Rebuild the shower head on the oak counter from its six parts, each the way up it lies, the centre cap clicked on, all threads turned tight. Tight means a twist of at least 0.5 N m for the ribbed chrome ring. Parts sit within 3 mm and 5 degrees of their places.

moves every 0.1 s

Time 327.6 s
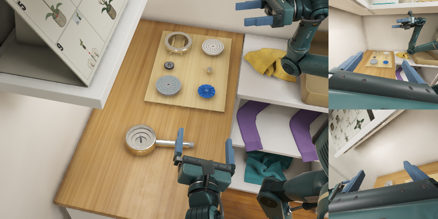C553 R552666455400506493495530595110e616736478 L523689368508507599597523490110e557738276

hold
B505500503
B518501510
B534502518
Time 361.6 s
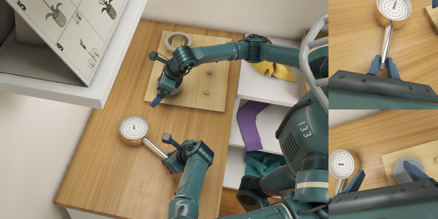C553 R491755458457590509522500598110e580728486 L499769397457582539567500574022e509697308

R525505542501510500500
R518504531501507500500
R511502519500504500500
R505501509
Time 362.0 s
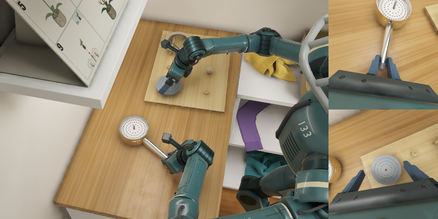C553 R501757474459590515534500594110e591727493 L499769397457582538567500574022e509697308

hold
hold
hold
R500503499
R500506499
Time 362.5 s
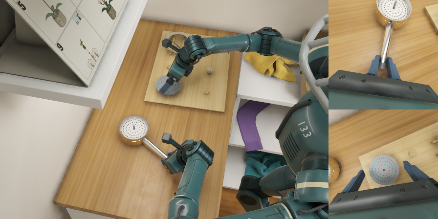C553 R501757475459590515535500594110e592728493 L499769397457582538567500574022e509697308

R501510499
R501511499
R500510499
R500508500
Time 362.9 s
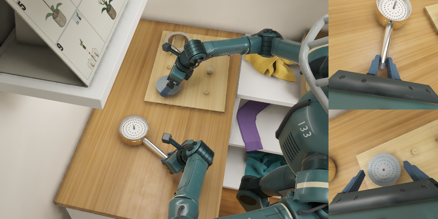C553 R501761475459590515535500594110e592729493 L499769397457582538567500574022e509697308

R500506500
R500503500
R500502500
hold
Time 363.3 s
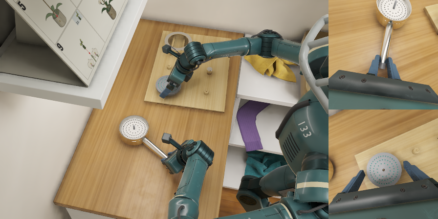C553 R501763475459590515535500594110e593730493 L499769397457582538567500574022e509697308

R500500500
hold
R500500500500501500475
hold
hold
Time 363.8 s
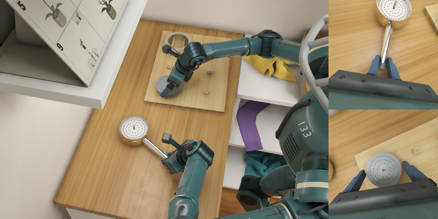C553 R501763475459590516535500594100e593730493 L499769397457582538567500574022e509697308

hold
hold
hold
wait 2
R500497500
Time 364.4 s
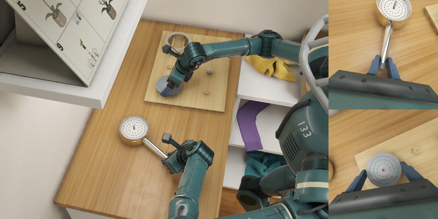C553 R501763475459590516535500594096e593730493 L499769397457582538567500574022e509697308

R500494500
R500488500
R499484500
R498482497500499500500
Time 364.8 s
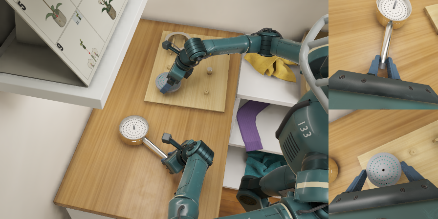C553 R501759475459590516536500593096e592728493 L499769397457582538567500574022e509697308

R495483491500497500500
R488486479500493500500
R482491467500489499500
R477494458500486500500
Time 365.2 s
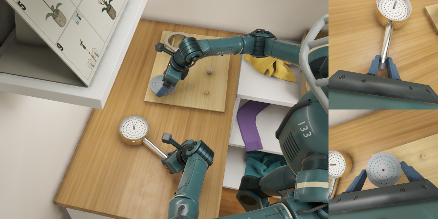C553 R496753466458590512526499597096e584727490 L499769397457582538567500574022e509697308

R474495452500485500500
R474496450499484500500
R474497451499485501500
R476501456500489501500
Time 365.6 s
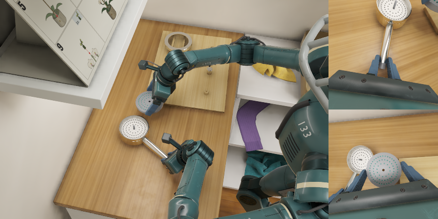C553 R483751442456590500500500600096e571726480 L499769397457582538567500574022e509697308

R478504460500493501500
R481507464
R483508469500499500500
R488507478
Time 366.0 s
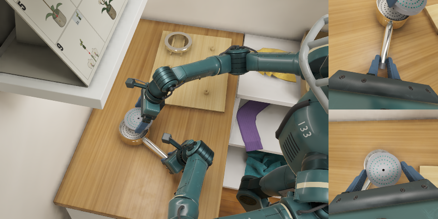C553 R475754427457590498496500600096e561725468 L499769397457582538567500574022e509697308

R493504487
R497501494
hold
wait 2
R499501500
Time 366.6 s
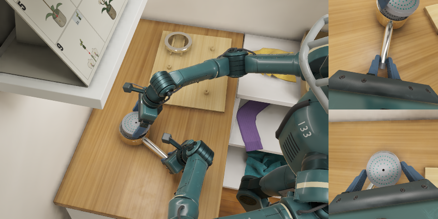C553 R474755425456590498496500600096e559725465 L499769397457582538567500574022e509697308

R497501500
R495502500
R495502501
R497502500
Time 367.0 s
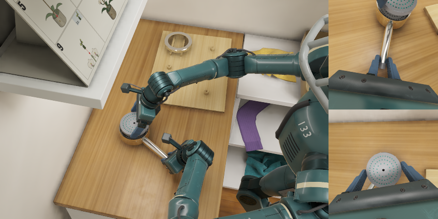C553 R472756425456590498496500600096e558725464 L499769397457582538567500574022e509697308

R499503500
R500504500
R500505500
R500505500
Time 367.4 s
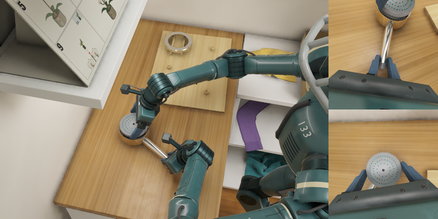C553 R472757425456590498496500600096e559725463 L499769397457582538567500574022e509697308

R500505500
R500504500
hold
hold
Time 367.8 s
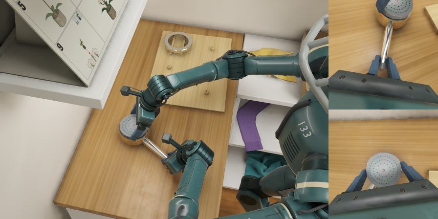C553 R472759425456590498496500600096e559726463 L499769397457582538567500574022e509697308

hold
R500500500500500500510
R500500500500500500507
hold
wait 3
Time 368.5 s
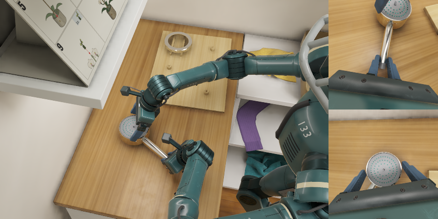C553 R472759425456590498496500600103e559726463 L499769397457582538567500574022e509697308

R500497500
R500493500
R501487501
R503484503
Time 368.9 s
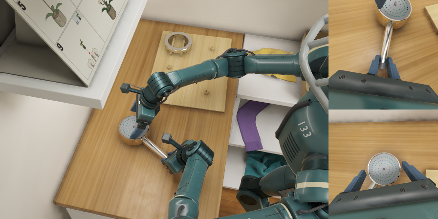C553 R472755425456590498496500600103e558725464 L499769397457582539567500574022e509697308

R509485510500503500500e505500508
R518489518500506500460
R528496529500509500460
R536500536500511500460
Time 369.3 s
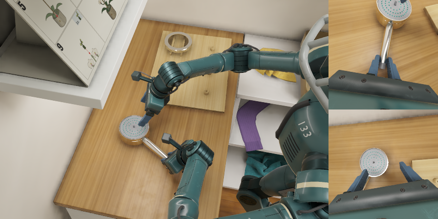C553 R482751435456590503506500600085e564726471 L499769397457582539567500574022e509697308

R540503540499511499460
R540503541499512499460
R540503540500512499466
R541503541500512499500
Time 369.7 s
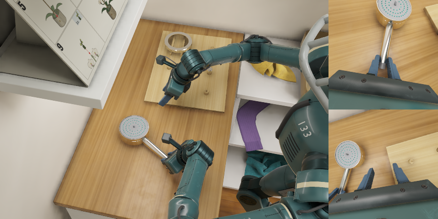C553 R497752450457590509522501598053e580729485 L499769397457582538567500574022e509697308

R541503541500513499500
R542504541500513499500
R542504541500512499500
R541503541500512499500
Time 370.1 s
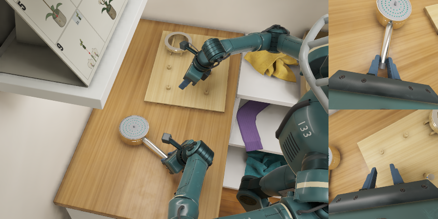C553 R518754471461590518542501591037e599727496 L499769397457582538567500574022e509697308

R541502541500512499500
R541503540500512499500
R540503539500512499500
R536502535500511499500
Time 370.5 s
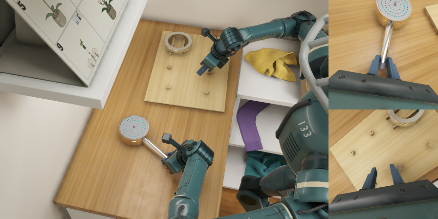C553 R536755488465591524558500582037e621717504 L499769397457582538567500574022e509697308

R526501526500508500500
R516501517500505500500
R508501508
hold
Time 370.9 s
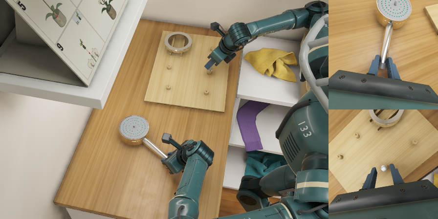C553 R542755494467591526563501578037e631708506 L499769397457582538567500574022e509697308

hold
hold
R499504501
R499508501
R500512500
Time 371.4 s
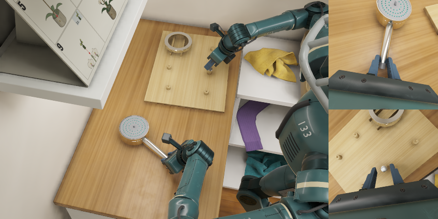C553 R542757494467591526563500578037e631709506 L499769397457582538567500574022e509697308

R500513500
R500512500
R500509500
R500506500
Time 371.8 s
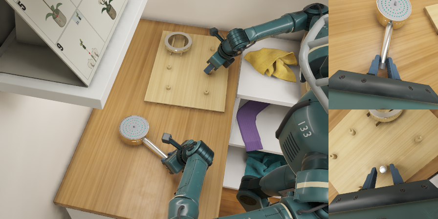C553 R542762494467591526563500578037e631710505 L499769397457582538567500574022e509697308

R500504500
hold
hold
hold
R500500500500500500473
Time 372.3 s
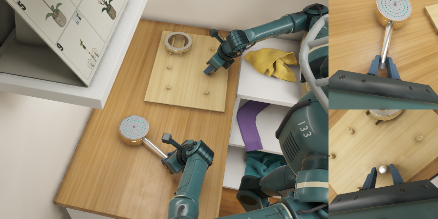C553 R542763494467591526563500578037e631710505 L499769397457582538567500574022e509697308

hold
hold
hold
hold
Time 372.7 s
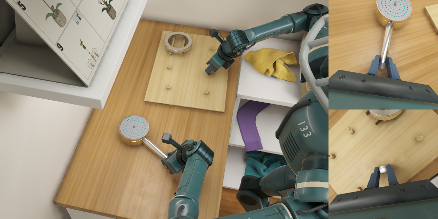C553 R542763494467591526563500578021e631710505 L499769397457582538567500574022e509697308

hold
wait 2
R500497500
R500493500
R500487500
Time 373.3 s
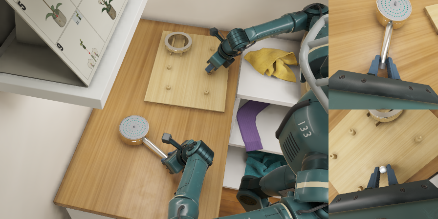C553 R542762494467591526563500578020e631710505 L499769397457582538567500574022e509697308

R499483499
R496482496500499500500
R491484492500497500500
R481489481500493500500
